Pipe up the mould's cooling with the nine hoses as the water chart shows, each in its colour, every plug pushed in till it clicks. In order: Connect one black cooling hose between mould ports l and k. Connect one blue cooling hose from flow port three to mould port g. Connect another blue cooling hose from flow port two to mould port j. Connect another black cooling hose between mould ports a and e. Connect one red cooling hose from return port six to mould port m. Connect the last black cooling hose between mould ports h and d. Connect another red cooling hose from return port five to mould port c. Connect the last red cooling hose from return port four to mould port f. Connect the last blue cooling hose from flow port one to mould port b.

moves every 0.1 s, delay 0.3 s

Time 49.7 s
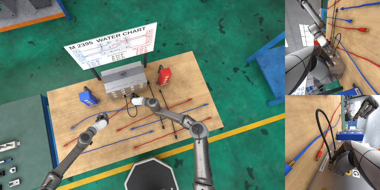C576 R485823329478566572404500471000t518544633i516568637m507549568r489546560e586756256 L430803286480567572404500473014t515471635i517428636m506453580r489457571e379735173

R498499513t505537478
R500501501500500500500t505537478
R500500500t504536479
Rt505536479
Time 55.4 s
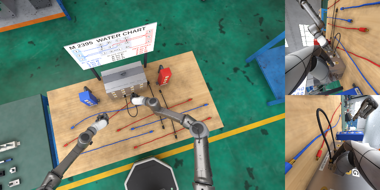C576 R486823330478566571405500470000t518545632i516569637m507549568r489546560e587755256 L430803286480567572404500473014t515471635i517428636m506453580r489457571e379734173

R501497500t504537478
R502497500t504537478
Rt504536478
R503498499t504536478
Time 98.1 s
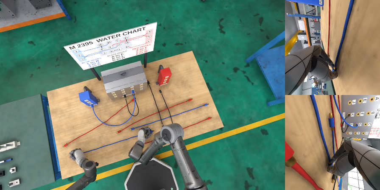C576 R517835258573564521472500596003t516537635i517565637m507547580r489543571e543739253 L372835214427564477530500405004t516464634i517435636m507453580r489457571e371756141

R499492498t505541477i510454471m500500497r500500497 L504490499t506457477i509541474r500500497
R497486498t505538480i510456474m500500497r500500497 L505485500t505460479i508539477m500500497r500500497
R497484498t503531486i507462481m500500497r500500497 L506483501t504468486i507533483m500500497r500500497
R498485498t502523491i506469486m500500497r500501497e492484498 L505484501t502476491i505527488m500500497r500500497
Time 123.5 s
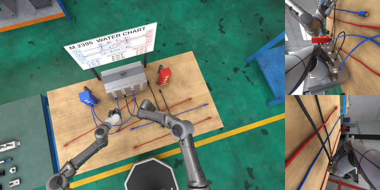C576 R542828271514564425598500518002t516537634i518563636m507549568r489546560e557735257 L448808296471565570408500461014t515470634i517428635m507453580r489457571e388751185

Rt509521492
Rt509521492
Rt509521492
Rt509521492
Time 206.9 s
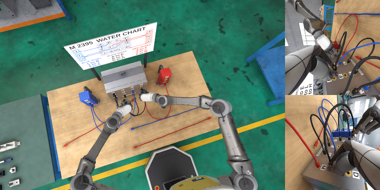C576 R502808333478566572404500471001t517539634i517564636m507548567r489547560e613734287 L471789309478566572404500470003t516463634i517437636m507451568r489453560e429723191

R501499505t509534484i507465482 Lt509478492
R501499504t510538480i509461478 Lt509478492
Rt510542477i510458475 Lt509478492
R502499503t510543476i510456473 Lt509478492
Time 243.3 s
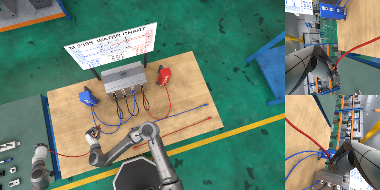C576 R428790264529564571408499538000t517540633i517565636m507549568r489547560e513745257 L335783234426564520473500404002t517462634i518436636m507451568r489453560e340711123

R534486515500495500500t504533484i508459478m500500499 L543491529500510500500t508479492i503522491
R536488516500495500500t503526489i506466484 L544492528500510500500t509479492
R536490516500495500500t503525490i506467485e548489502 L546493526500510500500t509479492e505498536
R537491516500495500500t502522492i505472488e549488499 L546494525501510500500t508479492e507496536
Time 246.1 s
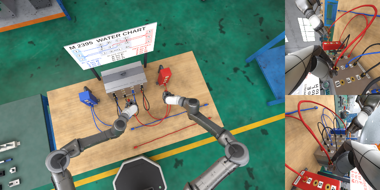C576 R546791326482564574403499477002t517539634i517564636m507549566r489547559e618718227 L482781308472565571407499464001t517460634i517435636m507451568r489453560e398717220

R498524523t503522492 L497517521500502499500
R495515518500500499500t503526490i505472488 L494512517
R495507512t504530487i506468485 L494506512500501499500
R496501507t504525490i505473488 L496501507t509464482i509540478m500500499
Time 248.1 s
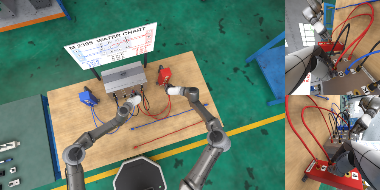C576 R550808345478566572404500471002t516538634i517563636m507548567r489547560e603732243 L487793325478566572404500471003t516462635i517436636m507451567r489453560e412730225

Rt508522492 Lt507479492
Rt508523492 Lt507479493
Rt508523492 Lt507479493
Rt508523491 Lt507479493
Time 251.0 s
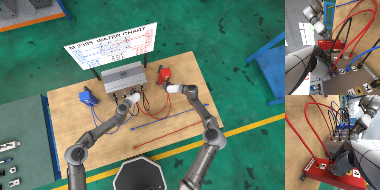C576 R549808349478566572404499471000t517541633i517565636m507548567r489547560e599734246 L485793329478566572404500471001t517461634i517436635m507451567r489453560e414731226

R498498499
L499499499
hold
R498498501t509540478i511453472
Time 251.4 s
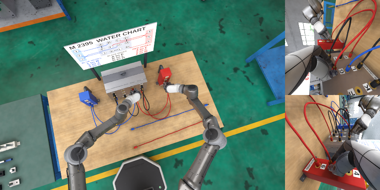C576 R548808349478566571404499471000t517541633i517565636m507548567r489547560e599734246 L485793329478566572405500470001t517460634i517435635m507451567r489453560e414731226

R499498502
R500498503
R500498504 Lt507466483i509539478
R499498505 L499499499t506474489i507533484m499500499r500500499
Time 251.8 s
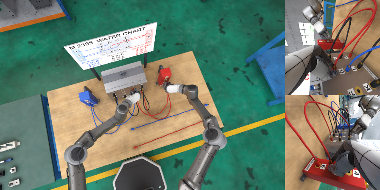C576 R549808349477566571404499470000t517541633i517565636m507548567r489547560e599734246 L485793329478566572404500470001t517460634i517435636m507451567r489453560e414731226

R499498506t509538479i511452471 Lt505481493i505525489
R499498506 Lt505481493i504524490
R498498506 Lt505480493m500500501
R499499499
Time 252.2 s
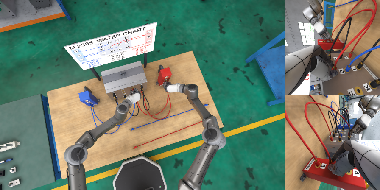C576 R549808349477567571405499470000t517542633i516566636m507548567r489547560e598735246 L485793329478566572404500470002t517461634i517436635m507451567r489453559e414731226

Rt505539477i510452472
Rt505540477
R499498499500500500500t505540477
Rt505539477
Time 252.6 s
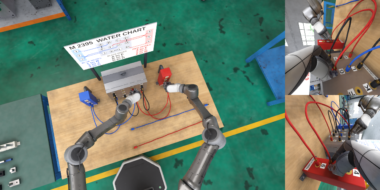C576 R549808349477566571405499470000t517542633i517566636m507548567r489547560e598735246 L485793329478566572404500470003t516462635i517436635m507451567r489453559e414731226

Rt505539477
R500498501t505539477 L498499500t506472489i505529487m500501501r500501501
R501497503t505539477 L497499502t506468486i506533484
R501497505t505539478 L496499504t507464483i507536480
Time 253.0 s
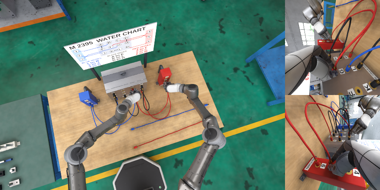C576 R549808349477567571405499470000t517542633i517566636m507548567r489547560e598735246 L485793329478566572404500470003t516462635i517436635m507451567r489453559e414731226

R500497507501501500500t505538478 L496499505t508460480i508540477
R499498508t505537479i510451471 L495499507t508457476i509543473
R499498510t505537479i510450471 L494500509t508457476
R498499512t505538478 L494500510t508458477
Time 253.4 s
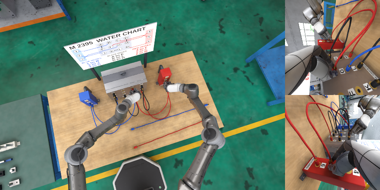C576 R549808350477567571405499469000t517543633i517568636m507548567r489547560e597735247 L485793329478566572404500471001t517462634i518437635m507452568r489454560e414731226

R498499513t505537478 L494500511t506457476i509542475
R499500501500500500500t505537478 L499501501500500500500t506457476i509543474
Rt505536479 L498500499t506457476
R498500501t505537479i510450472 Lt506457476
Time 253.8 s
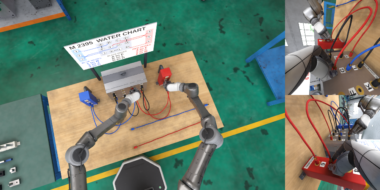C576 R549808351476567571405499469000t518544632i517568636m507548567r489547560e595737248 L485793331478566571404500471000t517460634i517436635m507452568r489454560e416731226

Rt505537479 Lt506457476
Rt505537479 Lt506457476
Rt505537479 Lt506457476
Rt505537479 Lt506457476
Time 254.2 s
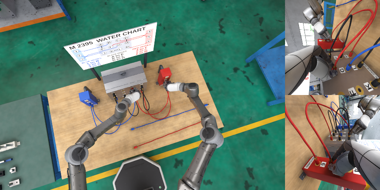C576 R549808351476567570405499469000t518544632i517568636m507548567r489547560e596736248 L484793331478567571404500471000t517460634i517436635m507452568r489454560e415731226

Rt505537478 Lt506457476
R499499499500500500500t505537478 L499499499t506457476
Rt505537479 Lt506457476
Rt505537478 Lt506457476
Rt505537478 Lt506457476
Rt505537478 Lt506457476
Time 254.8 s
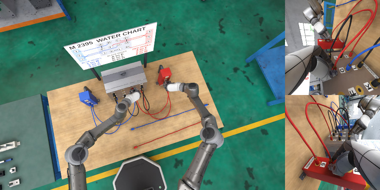C576 R549808351476567570405499468000t518544632i517568636m507548567r489547560e596736248 L484793331478567571404500471000t517460634i517436635m507452568r489454560e415731226

R499498498t505537478 L499499498t506457476
Rt504537478 Lt506457476
R499499498500500500500t504537478 Lt506458476
Rt504537478 Lt506458476
R499499499t502526488i506465486 L499499499t503471487i505530486
R499499500500500500500t500506498i501491498 L499499500t500493498i501508498
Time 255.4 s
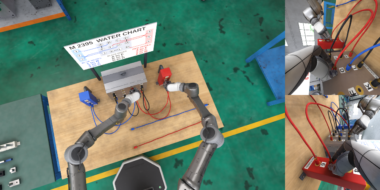C576 R549808351475567570405499468000t518544632i517568636m507548567r489547560e597736248 L484793331478566571404500471000t517460634i517435635m507452568r489454560e415730226

R499500501499499501500t500499500i500501500 L498499500t500501500i500499500
R499500502 L498499500i499499500
Rt500500499i500501499
Lt500500499i500500499
R500495496t500497500i500503500 L500495496t500503499i500497499
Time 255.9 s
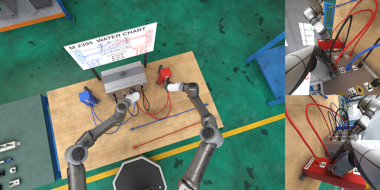C576 R549808351474567569406498467001t517542633i517569637m507548567r489547560e595737248 L484793331478566571404500471003t516462634i517434636m507452568r489454560e415731226

R503485490t498490501i499506500m500498503r500498504 L502485490t498509500i499493500m500502503r500502504
R506476482t498489501i499504499m500499508r500499505 L505476480i499493500m500503505r500503507
R510470471t499493501i500499499m500499510r500499506 L508471468500499500500t499505500i499497500m500501507r500502508
R514472463500502500500m500500503r500499506 L510473459500497500500t500501500i500501500r500501506
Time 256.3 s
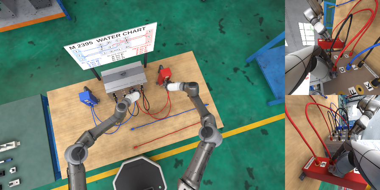C576 R549808351474568569406497467003t517540632i517571636m507548567r489547560e595737248 L484792331478567571404500471005t516463634i517432635m507452568r489454560e415730226

R521479462500507500500t500499501i500497500m500500505 L509484455500492500500m500500503r500500504
R527489465500511500500i500498500m500500502r500498504 L508495456500486500500i500502500m500500502e501492499
R529498471500514500500m499501504 L505504461500483500500m500500502e510495502
R529503477500516500500 L504510466500482501500m500500502r500500501e515501504
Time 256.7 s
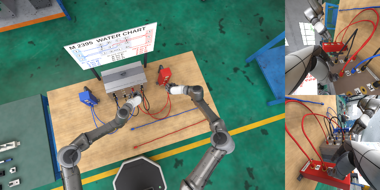C576 R553797341476567570405498469014t515530634i516574635m507547576r489545567e608725238 L488781319477566571405500469015t515471634i516426635m507454575r489457569e409720224

R527505479500516500500 L502512468499482501500m500500503e518504505
R525505481500515500500m500500501 L502511470499483500500
R518503485500512500500 L501508477500487501500m500499502
R512502489501508499500 L501506483500490501500
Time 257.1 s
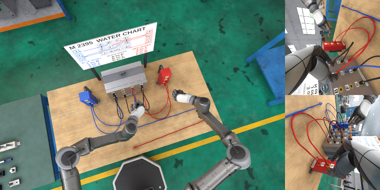C576 R567795328491567574401498490014t515530634i516572636m507547579r489543571e622720222 L490782301461566565415501448014t515471634i516428635m507454577r489457571e410718224

R510502491501507499500 L500505487500492501500
R509503492500506500500 L501505487500493501500
R510502491500506500500 L501505486500493500500
R512501489500508499500 L501505484500491500500
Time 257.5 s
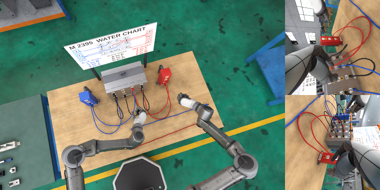C576 R576797322505567574400498508014t515530634i516572636m507547580r489543571e629723212 L490786291449566556427501432014t515471634i516428635m507454580r489457571e416720225

R515502487500510499500 L500506483500490501500
R516502488501510500500 L501506482500490501500e517505503
R519503486501512500500 L501508478500487500500e519507503
R524505483501515499500 L501510473500484500500e524510502
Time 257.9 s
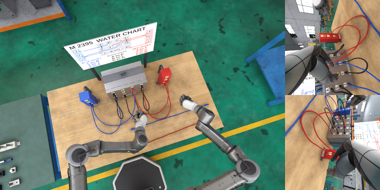C576 R581799318513567573402499518014t515530634i516572635m507547580r489543571e633730205 L490789285443566549435501424014t515471634i516428635m507454580r489457571e420723226

R527506481501516499500e509535472 L501512470500483501500e526516503
R528504481501517499500 L502511469500482501500e527513502
R530505480501517499500 L502511467500482501500e533502500
R530507479501517499500 L501514466500482501500e536495498
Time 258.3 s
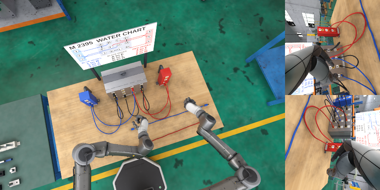C576 R591801312526567569407499536014t515530634i516572635m507547580r489543571e638741194 L490793276435566537451501413014t515471634i516428635m507454580r489457571e427726227

R532507479500517499500 L501513466500482501500e535493497
R533506478500517499500 L501513464500482501500e532498497
R534507477500517498500 L501515461499481501500e527509497
R536509476500517498500 L501517459499481501500e527510496
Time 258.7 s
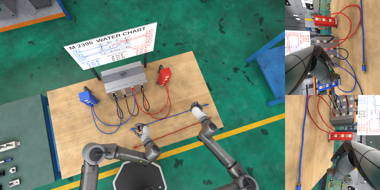C576 R605804304543567561419499559014t515530634i516572635m507547580r489543571e641753181 L490798261427566519475501403014t515471634i516428635m507454580r489457571e440727228

R535512477500517499500 L501519460500482500500e530504494
R532516479501517499500 L501522464500482500500e531505493
R523524485500516499500e495520492 L500528473499482501500e524515494
R511530493500515499500e487536503 L499532485499484500500
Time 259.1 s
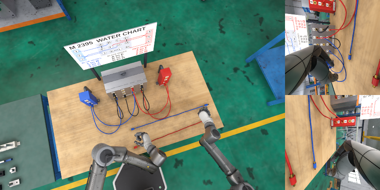C576 R622808293558566547436500577014t515530634i516572635m507547580r489543571e641761170 L491805244424565498503500400014t515471634i516428635m507454580r489457571e451729226

R502529498500511499500e483543505 L499530494499488500500
R497521500500507499500 L499522498500492500500
R497511499500504499500 L499511499500496499500
L500503498500498499500
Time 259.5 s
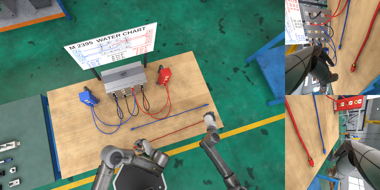C576 R634818286568566532457500590014t515530634i516572635m507547580r489543571e637773165 L491817232426564479528501404014t515471634i516428635m507454580r489457571e461735224

hold
hold
R499499500
hold
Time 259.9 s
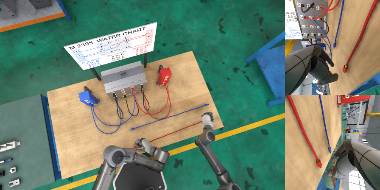C576 R634824286571565527464501593014t515530634i516572635m507547580r489543571e634781166 L491824231428564472536500407014t515471634i516428635m507454580r489457571e462740223

hold
R499498500 L500500499
hold
hold
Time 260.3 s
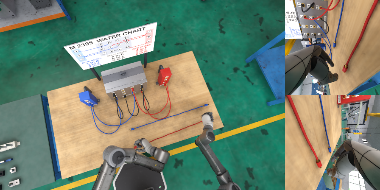C576 R634824286571565527464501593014t515530634i516572635m507547580r489543571e634781166 L491824231429564472536500407014t515471634i516428635m507454580r489457571e462740223

R500499499
L499499499
R499500498 L499500499
R498507495501501500500 L498507498500501500500
R497515492501502500500 L498515497e500517498
R497519493501502499500 L498519497e500524497
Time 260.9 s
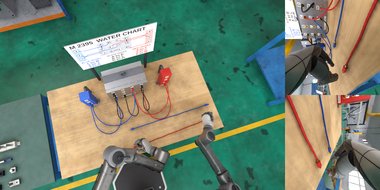C576 R634824286571565527463501593014t515530634i516572635m507547580r489543571e634781167 L491824231429564472536500407014t515471634i516428635m507454580r489457571e463741223

R497520496t501502500i500498500 L499520498t500499500i500502500e501524496
R498516498t501505500i500495500 L499517498t500496500i500505500e500516497
R500510498t501505500i500495500 L499510498e501511498
R500503498t501505500i500494500 L499503499t500496500i500505500
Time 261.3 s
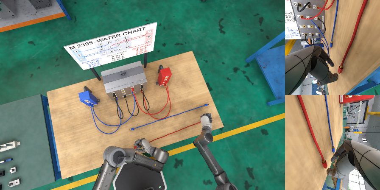C576 R633830284572565526466500594014t515530634i516572635m507547580r489543571e631787165 L491830231428564473535500406014t515471634i516428635m507454580r489457571e462747222

R500500498500501500500t501505500i501494500 Lt501497500i501505500
Rt501505500i501493500 Lt501497500i501505500
R500501499t501506500i501493500 L500501499t501497501i501507500
Rt501510497i502488496 Lt501497500i501507499
